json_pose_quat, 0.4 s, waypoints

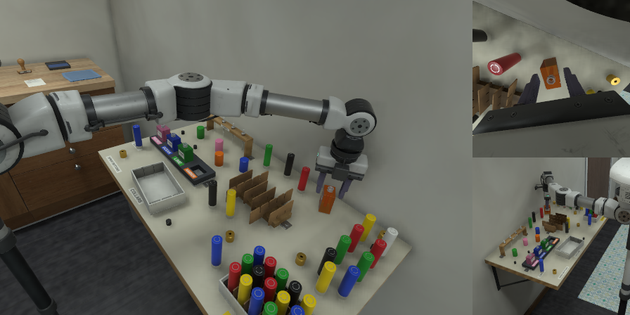R 919 -112 63, 6 7 -100, 73 -68 0, 48. Base. Camera 433 -481 521, 39 73 -56, 90 -43 7
{"arm": {"position": [0.919, -0.112, 0.063], "rotation": [0.018, -0.915, -0.401, -0.040], "gripper": 0.048}, "base": [0.000, 0.000, 0.000]}

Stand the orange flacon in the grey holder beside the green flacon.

{"arm": {"position": [0.919, -0.112, 0.049], "rotation": [0.018, -0.915, -0.400, -0.041]}}
